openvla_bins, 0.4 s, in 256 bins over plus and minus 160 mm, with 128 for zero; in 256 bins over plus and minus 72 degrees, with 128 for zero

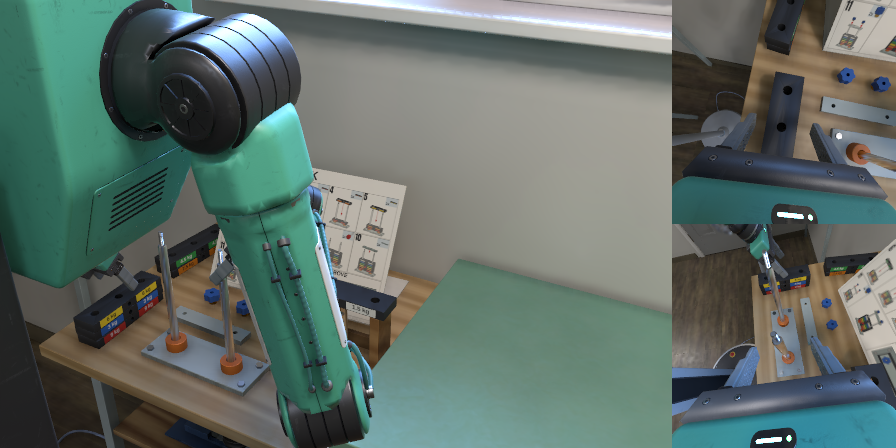R -183 73 1260, -56 51 65, 49 -44 76, 76. L -459 113 1488, 24 55 80, 88 23 -42, 80. Base. Camera 920, -1 -87 -48

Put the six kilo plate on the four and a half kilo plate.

128 133 131 128 128 128 176 128 128 128 128 128 128 185 128 128 128
